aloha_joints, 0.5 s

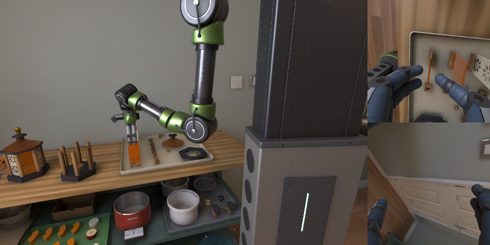R joints 6 -15 138 0 -105 0, 476 -258 247, 84 -8 -54, 53 -5 84, 126, tips 0 -75 146, 12 74 147, -12 74 147. L joints 63 -3 116 26 -87 137, 293 546 140, -6 -2 -100, 96 26 -7, 18, tips 0 18 145, 12 -17 146, -12 -18 146. Torso joints 751. Base. Camera -594 288 487, 96 1 -29, 0 -100 -3
[1.100, -0.050, 2.028, 0.455, -1.526, 2.392, 0.15, 0.000, 0.018, 0.145, 0.012, -0.017, 0.146, -0.012, -0.018, 0.146, 0.097, -0.265, 2.412, 0.002, -1.838, 0.002, 1.00, 0.000, -0.075, 0.146, 0.012, 0.074, 0.147, -0.012, 0.074, 0.147, 0.751, 0.000, 0.000, 0.000]

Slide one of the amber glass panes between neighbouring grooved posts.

[1.096, -0.070, 1.966, 0.456, -1.453, 2.359, 0.07, 0.000, 0.013, 0.144, 0.012, -0.013, 0.145, -0.012, -0.013, 0.146, 0.097, -0.265, 2.412, 0.002, -1.838, 0.002, 1.00, 0.000, -0.075, 0.146, 0.012, 0.074, 0.147, -0.012, 0.074, 0.147, 0.751, 0.000, 0.000, 0.000]
